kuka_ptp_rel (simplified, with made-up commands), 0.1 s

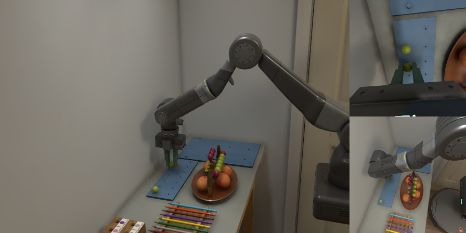R joints -7 60 60 0 59 97, 699 16 41, 0 0 -100, -100 -1 0, 20. Torso joints 457. Camera 183 1209 703, 36 -87 -34, -93 -37 -5

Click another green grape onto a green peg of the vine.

PTP_REL {A1 -0.18, A2 -1.80, A3 0.18, A4 0.00, A5 1.62, A6 0.18}
GRIP(0.3)
